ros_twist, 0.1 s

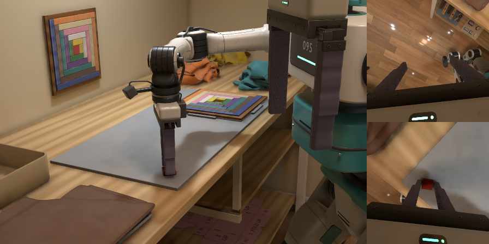R 471 -39 30, 0 0 -100, -1 -100 0, 41. L 369 450 301, 0 0 -100, 0 -100 0, 128. Base. Camera 620 998 507, -17 -93 -33, -98 19 -2

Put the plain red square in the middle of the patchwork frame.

right_twist: {linear: {x: 0.000, y: 0.000, z: 0.000}, angular: {x: 0.00, y: 0.00, z: 0.00}}
right_gripper: {position: 0.026}
left_twist: {linear: {x: 0.000, y: 0.000, z: 0.000}, angular: {x: 0.00, y: 0.00, z: 0.00}}
left_gripper: {position: 0.128}
cmd_vel: {linear: {x: 0.000, y: 0.000}, angular: {z: 0.00}}
